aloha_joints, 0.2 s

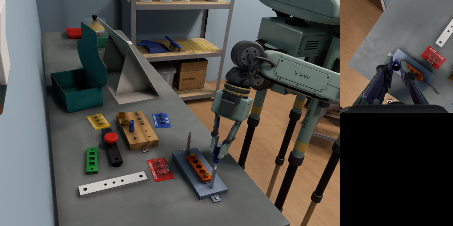R joints -103 98 66 126 84 96 118, 558 263 156, 23 17 -96, 60 -80 1, 16. Torso joints 568. Base. Camera 920 764 611, -34 -79 -51, -93 35 7
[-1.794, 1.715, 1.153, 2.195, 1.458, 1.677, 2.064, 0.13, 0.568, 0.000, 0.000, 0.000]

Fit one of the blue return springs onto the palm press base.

[-1.798, 1.709, 1.164, 2.202, 1.469, 1.671, 2.065, 0.08, 0.568, 0.000, 0.000, 0.000]
